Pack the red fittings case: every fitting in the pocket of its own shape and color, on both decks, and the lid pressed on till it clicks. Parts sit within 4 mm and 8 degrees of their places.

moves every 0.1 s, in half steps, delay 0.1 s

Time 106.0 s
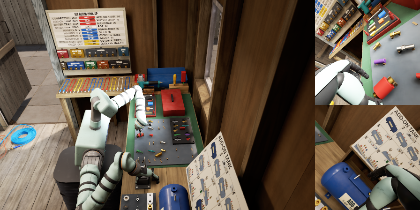C537 R476746426500600500600500505081t513490603i518589604m503590605e409748388 L451820592500600500547500412035t512493605i513428606m505464562e448753637

hold
L498500503
hold
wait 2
L505510503t500495500i500504500
L510522506
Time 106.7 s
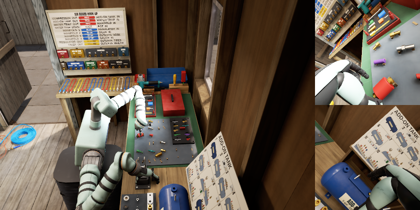C537 R476746426500600500600500505081t513490603i518589604m503590605e409748388 L451821592500600500547500412035t512493605i513428606m505464562e448754637

L509526508
L506526506t500496500i500504500
L501520503t500496500i500505500
L497512501i500505500
Lt500496500i500506500
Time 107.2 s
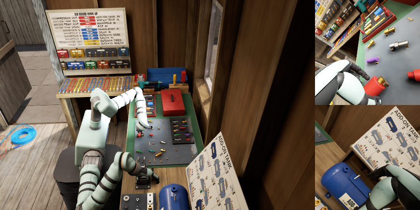C537 R476746426500600500600500505081t513490603i518589604m503590605e409748388 L453828594499600500547500412025t513486605i513435606m505464562e448758636

Lt500496500i500506500
Lt500496500i500507500
Lt500496500i500507500
Lt500495500i500503500
Lt500495499i501506498
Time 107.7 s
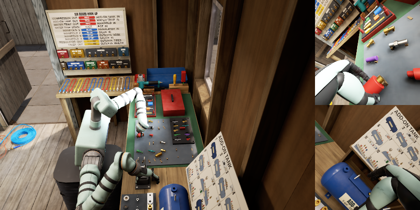C537 R476746426500600500600500505081t513490603i518589604m503590605e409748388 L453828593500600500547500412017t513483605i512442606m505464562e448758636

Lt501490498i502511497m500500498
Lt501486496i502515495m500500497
L499494502
L499474502t501486497i502515496m500500497
L499450506500502500500m500500497
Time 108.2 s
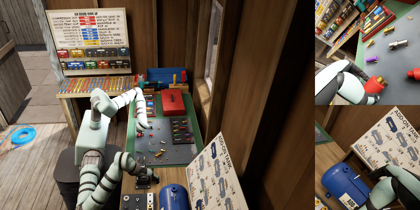C537 R476746426500600500600500505081t513490603i518589604m503590605e409748388 L453827594500600500547500412016t513482604i513444605m505464559e448756637

L502432532500504500500
L505426560500508500500
L509446588500510500500m500500497
L511470608502510501500
L511486618503512499500
